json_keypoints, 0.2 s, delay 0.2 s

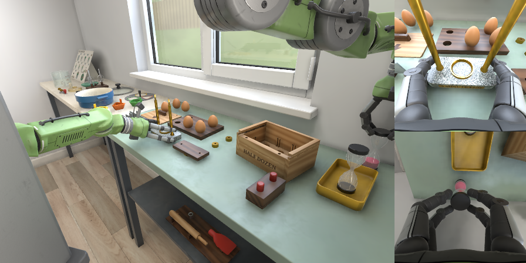R 447 -661 124, 0 0 -100, 48 88 0, 26, tips 18 -21 146, 18 21 146, -18 21 146, -18 -22 146. L 533 38 30, 77 -47 -42, -52 -85 0, 102, tips 18 64 149, 18 -55 151, -18 -72 147, -18 80 143. Base. Camera -190 -322 390, 87 25 -43, 26 -96 -4
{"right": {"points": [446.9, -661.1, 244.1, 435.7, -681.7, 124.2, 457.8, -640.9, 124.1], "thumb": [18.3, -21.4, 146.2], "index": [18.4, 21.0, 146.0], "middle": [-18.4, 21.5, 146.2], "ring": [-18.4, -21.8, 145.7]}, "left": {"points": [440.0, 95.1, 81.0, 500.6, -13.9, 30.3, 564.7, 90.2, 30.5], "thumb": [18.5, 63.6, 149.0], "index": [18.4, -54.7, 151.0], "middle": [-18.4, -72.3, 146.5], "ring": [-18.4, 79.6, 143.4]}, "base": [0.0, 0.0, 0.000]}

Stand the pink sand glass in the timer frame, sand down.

{"right": {"points": [446.9, -661.1, 244.2, 441.6, -670.8, 124.2, 451.9, -651.9, 124.2], "thumb": [18.4, -5.3, 140.3], "index": [18.4, -1.1, 137.8], "middle": [-18.4, -0.8, 137.2], "ring": [-18.4, -0.3, 138.0]}, "left": {"points": [440.1, 95.2, 80.9, 504.7, -7.6, 30.5, 560.9, 83.8, 30.4], "thumb": [18.5, 59.7, 149.8], "index": [18.4, -38.3, 152.0], "middle": [-18.4, -47.8, 152.4], "ring": [-18.4, 47.8, 152.4]}, "base": [0.0, 0.1, 0.000]}
